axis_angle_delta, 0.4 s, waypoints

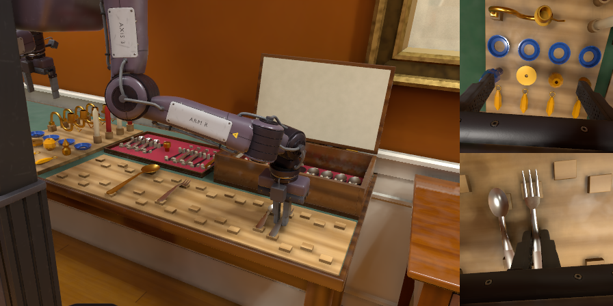R 220 -547 29, 12 0 -99, 0 -100 0, 11. L 295 362 206, 14 5 -99, 3 -100 -5, 110. Base. Camera -552 -771 495, 84 41 -36, 45 -89 5

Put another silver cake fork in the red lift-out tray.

right position: 1.1 1.3 4.9; rotation: -0.95 -0.31 0.01 4.5; gripper: 0.9
left position: 0.0 -0.1 0.0
base: 0.0 0.0 0.0
